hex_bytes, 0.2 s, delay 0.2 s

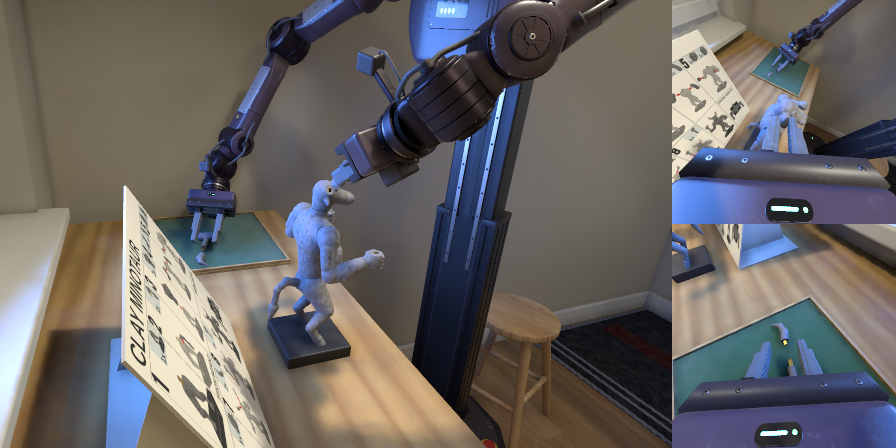R -272 429 964, 0 64 -77, -100 1 0, 37. L 27 155 601, -44 58 69, 73 -22 64, 11. Base. Camera 474, 3 36 93, 100 -8 0

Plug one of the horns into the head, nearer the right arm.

8037FC800800800800A9A800800800800800800FFC800800800
